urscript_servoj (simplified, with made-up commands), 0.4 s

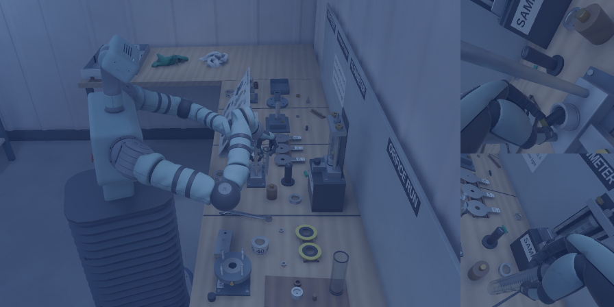R joints 64 54 -38 113 91 -109 85, 515 -166 262, 0 0 -100, 98 18 0, 17, tips 13 24 104, 20 53 105, 5 54 105. L joints 60 28 -59 90 52 -92 70, 554 56 78, 10 26 -96, -93 36 0, 4, tips 13 -26 104, 14 -49 106, 6 -37 59. Torso joints 285. Base. Camera 50 -1377 1148, 22 80 -56, 96 -29 -4
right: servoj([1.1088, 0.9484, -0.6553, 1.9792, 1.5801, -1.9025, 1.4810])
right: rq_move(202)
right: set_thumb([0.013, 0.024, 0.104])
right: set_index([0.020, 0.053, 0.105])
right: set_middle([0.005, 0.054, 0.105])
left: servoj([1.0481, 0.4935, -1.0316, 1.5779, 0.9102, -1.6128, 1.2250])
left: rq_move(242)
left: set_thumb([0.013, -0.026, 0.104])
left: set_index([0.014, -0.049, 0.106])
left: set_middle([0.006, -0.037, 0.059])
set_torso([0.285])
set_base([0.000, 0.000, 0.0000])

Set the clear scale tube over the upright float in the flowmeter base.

right: rq_move(249)
right: set_thumb([0.013, 0.035, 0.101])
right: set_index([0.019, 0.049, 0.104])
right: set_middle([0.005, 0.048, 0.103])
left: servoj([1.0487, 0.4949, -1.0136, 1.5835, 0.9348, -1.6028, 1.2237])
left: rq_move(255)
left: set_thumb([0.013, -0.030, 0.103])
left: set_index([0.014, -0.046, 0.104])
left: set_middle([0.005, -0.037, 0.059])
set_base([0.000, 0.000, -0.0001])
